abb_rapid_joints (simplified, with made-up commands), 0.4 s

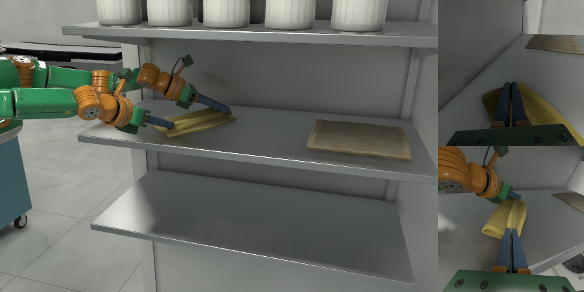R joints 98 3 -105 59 138 -20 141, 509 169 1148, 36 83 -43, 92 -39 1, 3. L joints 69 44 -54 77 18 -67 -123, 606 347 1146, 80 41 -44, 46 -89 0, 4. Torso joints 890. Camera 892 -656 1451, -27 89 -37, 96 29 0
T_ROB_R: MoveAbsJ [97.8,2.9,-105.4,59.4,138.4,-20.0,141.5], v10, fine, tool0;
T_ROB_R: g_MoveTo 2.9;
T_ROB_L: MoveAbsJ [69.0,43.5,-54.4,77.3,18.2,-66.7,-122.8], v10, fine, tool0;
T_ROB_L: g_MoveTo 3.5;
Set_torso [890.3];

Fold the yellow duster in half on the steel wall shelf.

T_ROB_R: MoveAbsJ [101.3,3.4,-107.5,62.7,138.4,-18.5,145.5], v40, fine, tool0;
T_ROB_R: g_MoveTo 1.6;
T_ROB_L: MoveAbsJ [69.6,43.7,-54.2,78.0,18.7,-67.6,-123.3], v20, fine, tool0;
T_ROB_L: g_MoveTo 1.4;
